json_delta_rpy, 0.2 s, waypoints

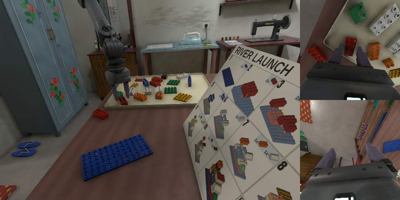R 280 -146 213, 0 0 -100, 0 100 0, 94. L 116 264 40, 0 0 -100, -5 100 0, 43. Base. Camera 809 172 351, -85 28 -45, 35 93 -9

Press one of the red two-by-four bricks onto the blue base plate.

{"right": {"position": {"x": -0.2, "y": 0.0, "z": 0.0}}, "left": {"position": {"x": 0.3, "y": 0.0, "z": -9.4}}, "base": {"forward": -0.1, "left": 0.2, "turn_left": 0.0}}
